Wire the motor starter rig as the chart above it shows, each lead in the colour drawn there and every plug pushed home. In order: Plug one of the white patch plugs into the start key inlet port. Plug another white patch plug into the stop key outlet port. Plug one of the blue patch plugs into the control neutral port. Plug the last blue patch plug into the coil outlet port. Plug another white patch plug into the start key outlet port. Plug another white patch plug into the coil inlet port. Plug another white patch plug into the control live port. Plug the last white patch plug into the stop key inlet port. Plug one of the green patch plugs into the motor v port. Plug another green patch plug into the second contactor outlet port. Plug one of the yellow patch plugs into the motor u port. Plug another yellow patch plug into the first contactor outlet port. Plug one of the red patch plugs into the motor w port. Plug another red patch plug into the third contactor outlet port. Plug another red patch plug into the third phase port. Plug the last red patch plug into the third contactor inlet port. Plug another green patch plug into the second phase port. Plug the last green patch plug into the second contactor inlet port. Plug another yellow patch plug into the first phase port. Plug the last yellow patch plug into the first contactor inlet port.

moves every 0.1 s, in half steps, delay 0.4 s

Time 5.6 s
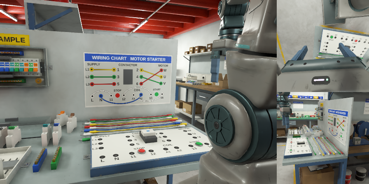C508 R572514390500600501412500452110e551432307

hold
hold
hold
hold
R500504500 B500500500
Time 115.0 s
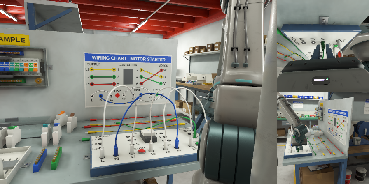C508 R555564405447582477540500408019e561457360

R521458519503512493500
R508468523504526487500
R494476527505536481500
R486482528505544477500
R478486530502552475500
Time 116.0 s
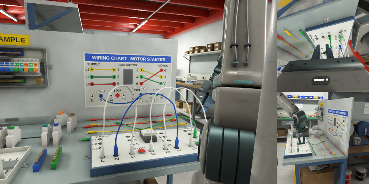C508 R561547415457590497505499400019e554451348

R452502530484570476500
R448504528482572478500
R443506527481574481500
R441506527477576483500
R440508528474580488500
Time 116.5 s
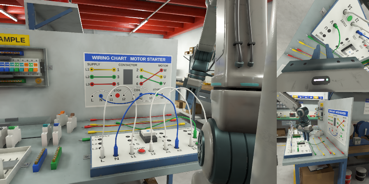C508 R550546423485598508449499414019e546449342

R438510528472582490500
R436510528471584494500
R433510527471584498500
R433510527472584504500
R431510527471586509500
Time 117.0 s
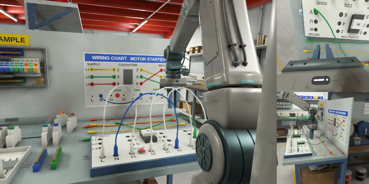C508 R535547431502600492406499466019e540453356

R432512529472588513500
R434514531476586518500
R436514528481586521500
R437514526483586523500e517502505
R439516526488584526500
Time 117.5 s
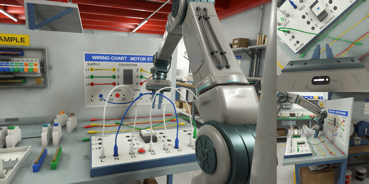C508 R517550438486594469409500541019e534463375

R441516525492582528500
R445516523496578527500
R447516520500576524500
R450518520504572524500
R454518517505566521500
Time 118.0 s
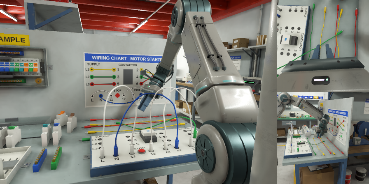C508 R500554446446582479464500593019e536467380

R462520516507558517500
R468520513508550513500
R471520511507542509500
R477522508505530507500
R485522506503516504500
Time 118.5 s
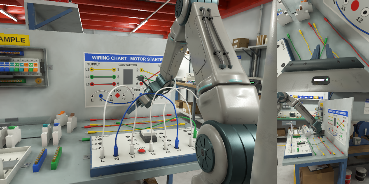C508 R485558452428565522529500596019e537462374

R491518505
R495510505
hold
hold
R495506505500494500500
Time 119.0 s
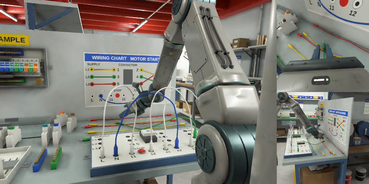C508 R478563455433557548558500581019e534462374

R488516512498488500500
R482526515498490500500
R482528513
R487526506
R494520503
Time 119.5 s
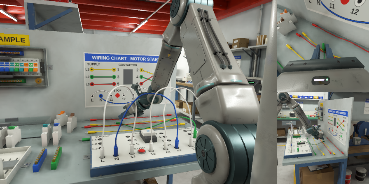C508 R477565455433557547557499582019e534464376

R500512502
R500506500
R500504500
hold
hold
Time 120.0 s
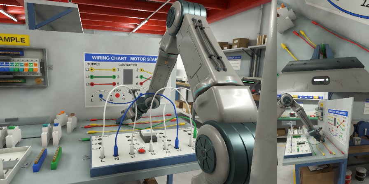C508 R473572458431558544554500584019e532469382

hold
R500500500500498500481
hold
hold
hold
R500494500
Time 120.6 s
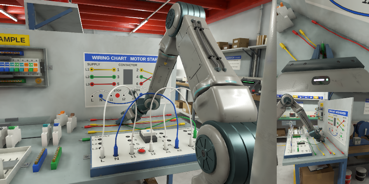C508 R473573458431558544554500584019e532470383

R502486500500502500500
R502478498497500496500
R502472498492494487500
R502466498486490478500
R505466495486488472500
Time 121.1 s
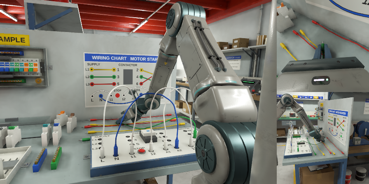C508 R473572458431558543553500585010e532469383

R505468491483486468500
R506472487482486464500
R509474482479488457500
R513474478478490451500
R514476475475490445500
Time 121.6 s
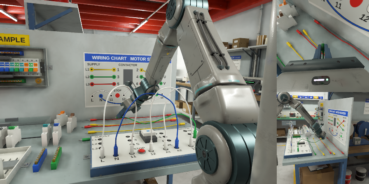C508 R474564457439572532547500588010e531465376

R516480473474490439500
R520482471473490433500
R525484466475490431500
R534488460477490433500
R541492453478490437500
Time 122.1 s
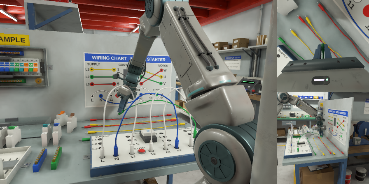C508 R477557452473596511537500593010e515464369

R550494446481490444500
R559496438484490452500
R570500430488490461500
R577502425489490471500
R581506423493490481500
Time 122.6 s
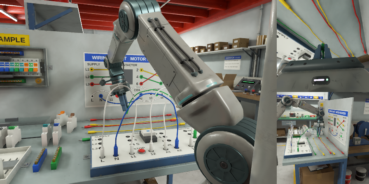C508 R485553442531595491529499596010e498472369

R583508420496492488500
R579510423497492494500
R572512428498494498500
R561514438498494502500
R551516448501496504500
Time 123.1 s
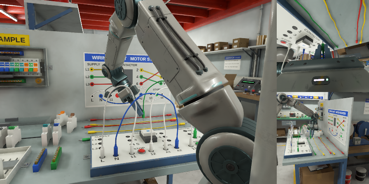C508 R505554423557581489520499598010e497467359

R533516463501496504500
R514518484
R504514497
hold
R500502500
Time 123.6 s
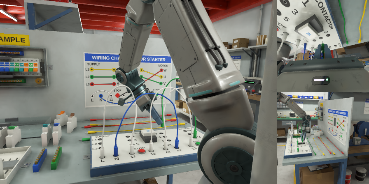C508 R521558407557582491515500599010e509456347

hold
hold
hold
hold
hold
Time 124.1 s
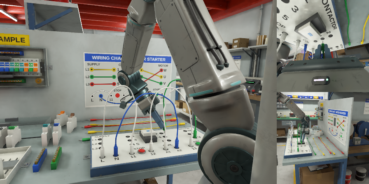C508 R522560406557582492514500599010e509456347

R500502500
R500508498
R498512498
R500510500
R504508499
R508508499
R506506499
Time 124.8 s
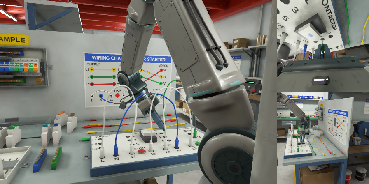C508 R522561406557582492514500599010e509456347

R504506499
R502508500
R500510500
hold
hold
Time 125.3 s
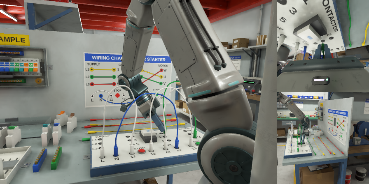C508 R523563406557582492515500599010e508457348

hold
hold
hold
R498504498
R498510498
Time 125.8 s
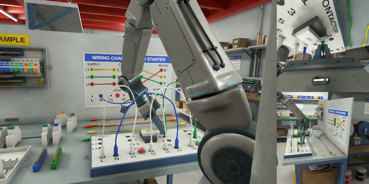C508 R523564406557582492514500599010e507457348

R498514498
R498514498498502500500
R498516498
R500520498
R500520498
hold
R500512498
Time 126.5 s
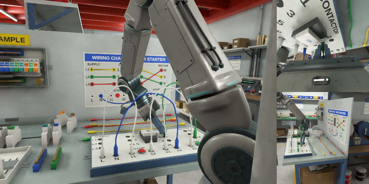C508 R523566406558581492515500599010e506458349

R500506498
R500502498
hold
hold
R498502498500500500511
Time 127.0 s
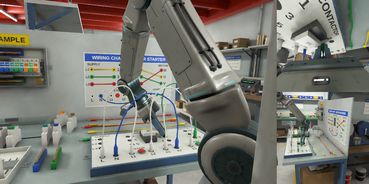C508 R523567406559581491515500599010e505459350

hold
hold
hold
R498494500
R494486503
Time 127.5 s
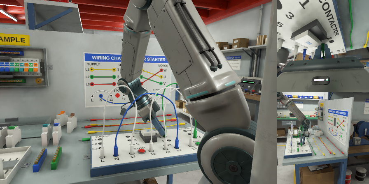C508 R523567406558581491515500599021e505459350

R486476504
R478468503
R473464508500496502500
R473464520501486506500
R476470530500474512500
